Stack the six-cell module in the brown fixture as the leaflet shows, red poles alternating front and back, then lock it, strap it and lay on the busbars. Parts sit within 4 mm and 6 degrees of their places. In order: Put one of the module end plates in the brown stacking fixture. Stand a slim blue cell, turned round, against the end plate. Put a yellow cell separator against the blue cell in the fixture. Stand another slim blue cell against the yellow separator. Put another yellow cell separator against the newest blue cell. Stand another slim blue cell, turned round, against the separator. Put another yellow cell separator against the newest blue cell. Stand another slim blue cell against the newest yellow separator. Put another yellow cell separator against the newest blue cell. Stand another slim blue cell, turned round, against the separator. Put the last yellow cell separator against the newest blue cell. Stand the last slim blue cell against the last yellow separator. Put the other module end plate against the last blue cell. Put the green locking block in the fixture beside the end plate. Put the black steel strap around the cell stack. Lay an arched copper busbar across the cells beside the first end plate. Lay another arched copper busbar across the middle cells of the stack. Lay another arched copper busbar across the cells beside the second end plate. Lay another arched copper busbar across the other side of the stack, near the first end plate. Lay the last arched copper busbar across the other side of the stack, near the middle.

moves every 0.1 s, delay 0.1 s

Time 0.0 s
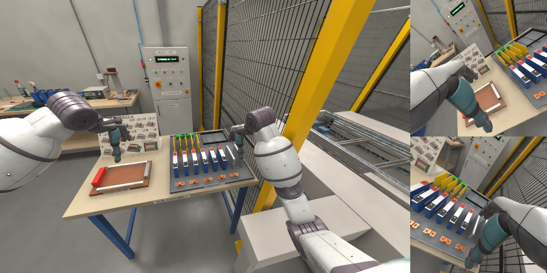C535 R539614391500600500481500598119t521486652i530630654m506630655e590638298 L409594365500600500519500402119t521513652i530370654m506370654e343580258 E489534

hold
Rt500503501i500497501m500496500 L498500497
Rt500507501i500493501m500493500 L494500493500499500500
Rt500510501i500490501m500490500 L485500486500497500500
Rt500510500i500490500m500490500 L477500477500496500500
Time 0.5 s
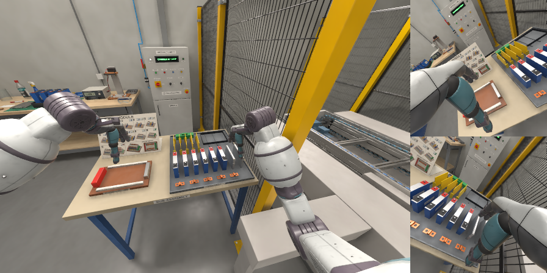C535 R539615391500600500481500598112t521492653i530623655m506625654e590638298 L407594364500600500520500402119t521513652i530370654m506370654e342580256 E489534

Rt500510500i500491500m500489500 L468500468500495500500
Rt500510500i500490500m500489500 L463500461500494500500
Rt500511500i500490500m500489500 L459499458500493500500
Rt500511500i500490500m500490500 L459500458500493500500
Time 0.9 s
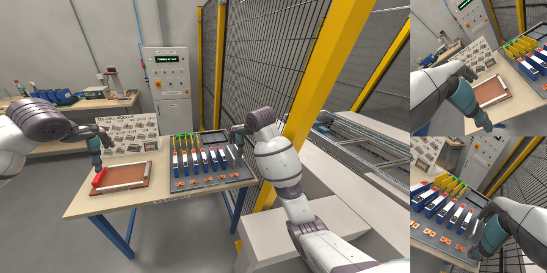C535 R539614391500600500481500598085t521505653i530610655m506611654e590638298 L394594351500600500527500404119t521513652i530370654m506370654e336575241 E489534

Rt500511500i500490500m500490500 L458500459499493500500
Rt500510500i500490500m500489500 L459500459499492499500
Rt500510500i500489500m500489500 L459500459500492499500
Rt500509500i500489500m500489500 L459500458500493500500
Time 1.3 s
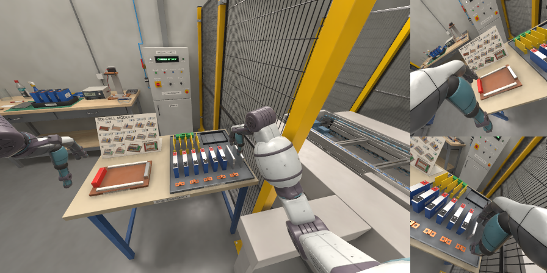C535 R539615391500600500481500598058t521518653i530597655m506597655e590638298 L378594334500600500537500407119t521513652i530370654m506370654e329562215 E489534

Rt500509500i500489500m500489500 L459499458500493500500
Rt500509500i500494500m500490500 L459499458500493500500e512435438
Rt500509500i500494500m500495500 L461500461500493500500
Rt500501499i500496499 L466500466500494499500
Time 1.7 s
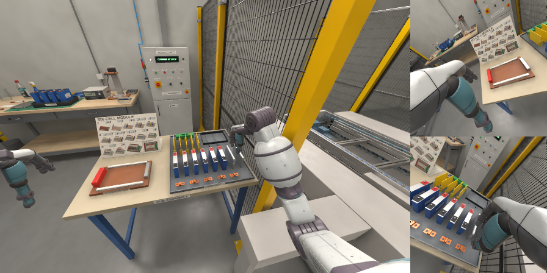C535 R539614391500600500481500598034t521530653i530585655m506583655e590638298 L361594317499600500546500411119t521513652i530370654m506370654e331536188 E489534

Rt501509498i500489498m500496499 L474499474500495499500
Rt500501500i500498500m500499500 L482500482
Rt500502500i500499500m500499500 L490500491
Rt500509498i500496499m500496499 L496500497
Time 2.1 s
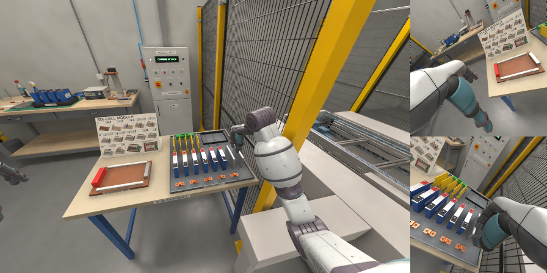C535 R539614391500600500481500598024t522535653i530578654m506581654e590638298 L352594307500600500551500414119t521513652i530370654m506370654e337521174 E489534

Rt500498500i500502500m499500500
Rt499498501m500501500
L500500500
Rt500499501
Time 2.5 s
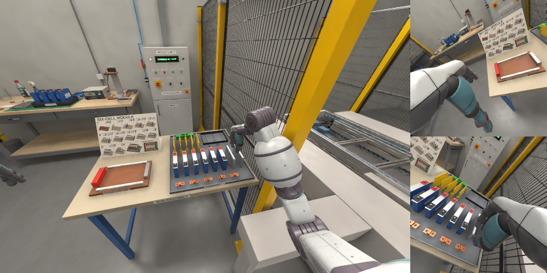C535 R539614391500600500481500598025t521535653i530580654m506581654e590638298 L351594307500600500551500414119t521513652i530370654m506370654e337520172 E489534

B501502500
B502505499
L499501500500499500500 B504508499
L498501501 B505511499
B507515499
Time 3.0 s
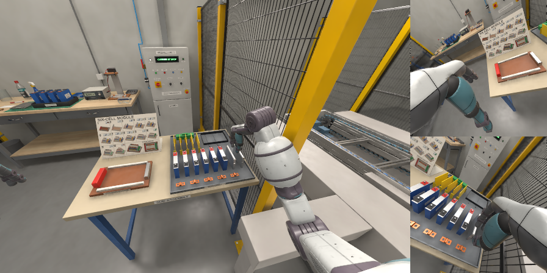C535 R539614391500600500481500598026t521535653i530581654m506581654e589638298 L351593307500600500551500414119t521513652i530370654m506370654e337520173 E489534

B508518498
B510521498
L499501500 B511524497
B512526497
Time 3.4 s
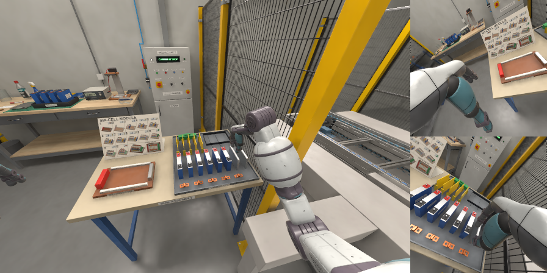C535 R539614391500600500481500598026t521535653i530581654m506581654e589638298 L351594307500600500552500414119t521513652i530370654m506370654e337520173 E489534

B513529497
B515531497
B516534496
B517536496
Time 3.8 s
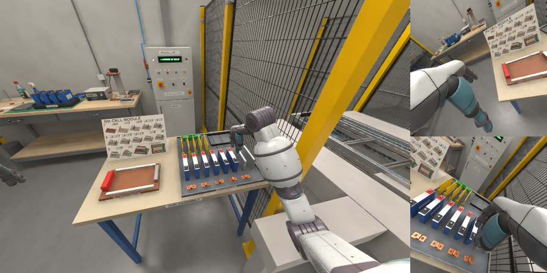C535 R539614391500600500481500598026t521535653i530581654m506581654e589638298 L351594307500600500552500414119t521513652i530370654m506370654e337520173 E489534

B517537496
B518539496
B519540496
B519541496
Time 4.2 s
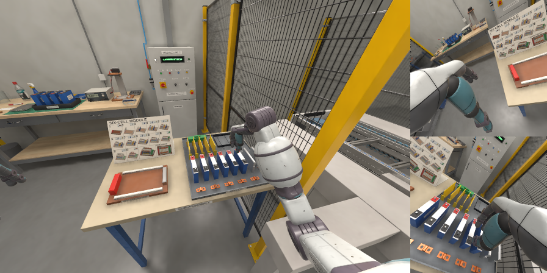C535 R539614391500600500481500598026t521535653i530581654m506581654e590638298 L351594307500600500552500414119t521513652i530370654m506370654e337520173 E489534

B520542496
B520543495
B520543495
B520543495
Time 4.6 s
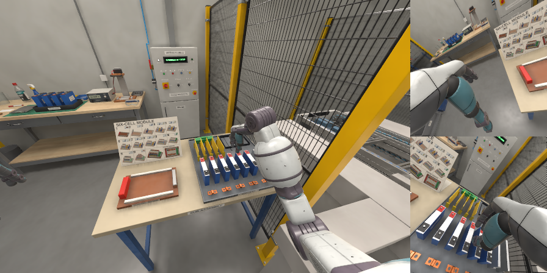C535 R539614391500600500481500598026t521535653i530581654m506581654e590638298 L351594307500600500552500414119t521513652i530370654m506370654e337520173 E489534

B520542496
B520542496
B519541496
B519540495
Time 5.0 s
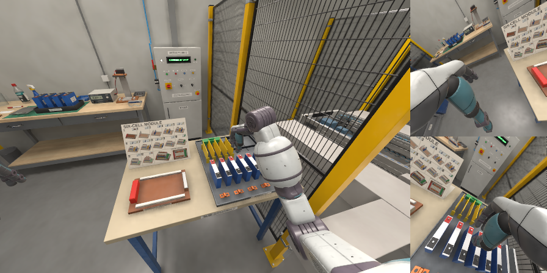C535 R539614391500600500481500598026t521535653i530581654m506581654e590638298 L351594307500600500552500414119t521513652i530370654m506370654e337520173 E489534

B518539496
B517538496
B516536496
B516533496
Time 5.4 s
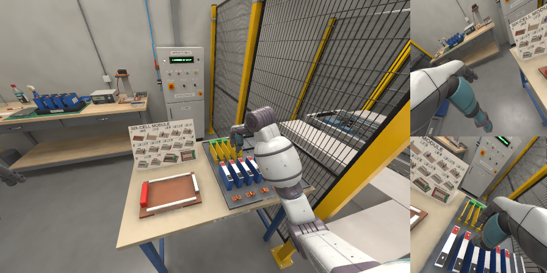C535 R539614391500600500481500598026t521535653i530581654m506581654e590638298 L351594307500600500552500414119t521513652i530370654m506370654e337520173 E489534

B515531497
B514529497
B512527497
B511524497
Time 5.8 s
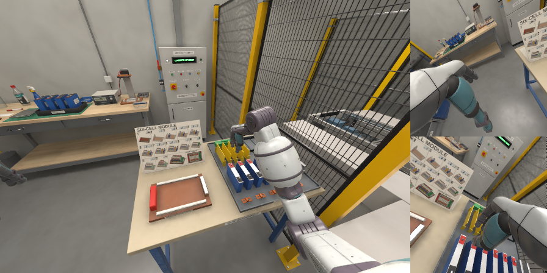C535 R539614391500600500481500598026t521535653i530581654m506581654e590638298 L351594307500600500552500414119t521513652i530370654m506370654e337520173 E489534

B509521498
B508517498
B507514499
B506511499
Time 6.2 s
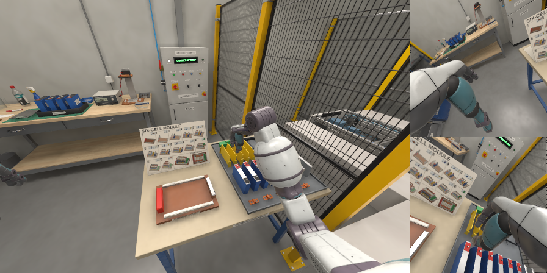C535 R539614391500600500481500598026t521535653i530581654m506581654e590638298 L351594307500600500552500414119t521513652i530370654m506370654e338520173 E489534

B504508499
B502505499
hold
hold
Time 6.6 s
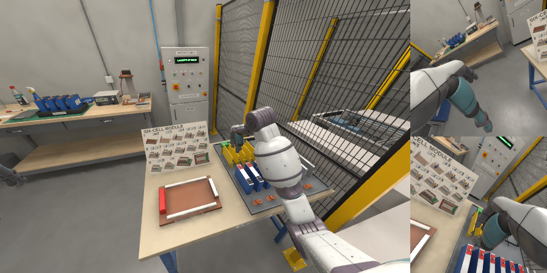C535 R539614391500600499481501598026t521535653i530581654m506581654e590638297 L351594307500600500552500414119t521513652i530370654m506370654e338520172 E489534

hold
hold
hold
hold
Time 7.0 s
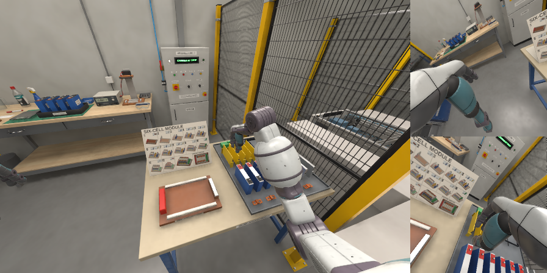C535 R539614391500600500481500598026t521535653i530581654m506581654e589638298 L351594307500600500552500414119t521513652i530370654m506370654e337520173 E489534

hold
hold
hold
E495504
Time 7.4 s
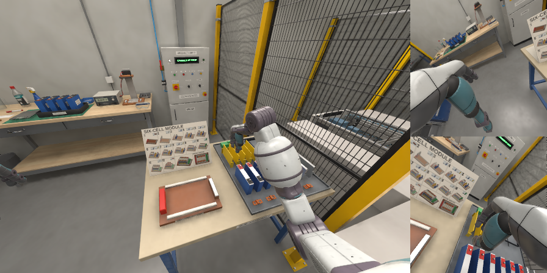C535 R539614391500600500481500598026t521535653i530581654m506581654e590638298 L351594307500600500552500414119t521513652i530370654m506370654e337520173 E489534

E476517
E450534
E432546
E435544
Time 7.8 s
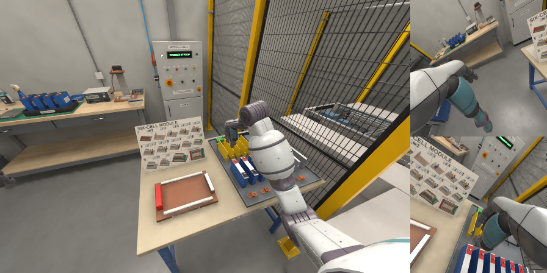C537 R528613394500600500474500597026t521535653i530581654m506581654e584637304 L346593297500600500557500418119t521513652i530370654m506370654e341519162 E485537

hold
hold
hold
hold
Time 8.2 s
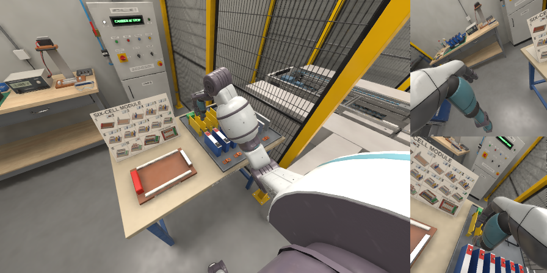C546 R491610398500600500454500589026t521535653i530581654m506581654e566634323 L334589264500600500574500432119t521513652i530370654m506370654e359516131 E472546

hold
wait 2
R500498500 L500499500
R500497500e498502504 L500498500e503497500
R500497500e497506508 L500498500e505494500
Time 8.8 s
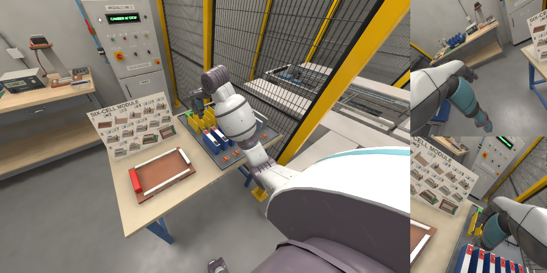C546 R489610398500600500453500588026t521535653i530581654m506581654e565634323 L334589263500600500574500433119t521513652i530370654m506370654e360515130 E472546

R500500500500500500500e496511512 L500499500e508493501
Re494513517 Le511492501
Re492514520 L500497500e513493501
R500498500e491515521 Le514495501
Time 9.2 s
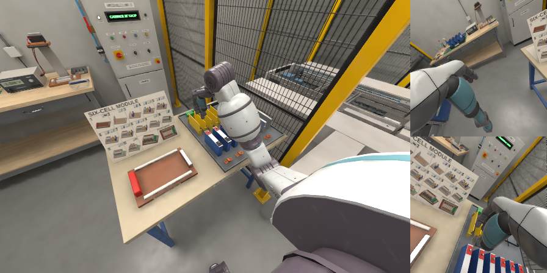C546 R493604391500600500453500588026t521535653i530581654m506581654e567631321 L338583256500600500574500433119t521513652i530370654m506370654e366508124 E472546

R500498500e491514521 L500499500e514498501
R500499500e491513519 L500500500e512500501
R500500500e492511516 Le510502501
Re494508511 L500501500
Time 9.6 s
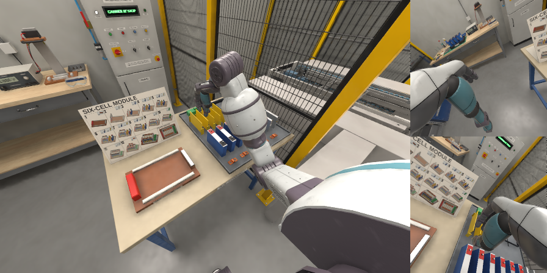C546 R497594384500600500453500588026t521535653i530581654m506581654e567628321 L341574249500600500574500433119t521513652i530370654m506370654e374497118 E472546

R500501500
hold
L499500500
hold
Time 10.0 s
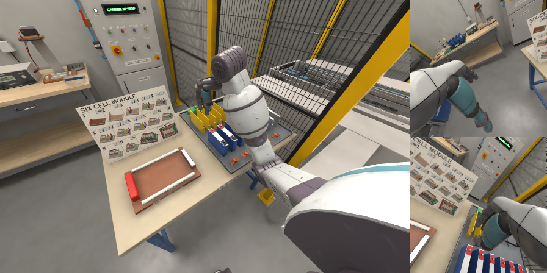C546 R498592383500600500453500588026t521535653i530581654m506581654e567628323 L342571247500600501574500433119t521513652i530370654m506370654e377495116 E472546

L500501500
hold
hold
R501501500
R504503501499502500500
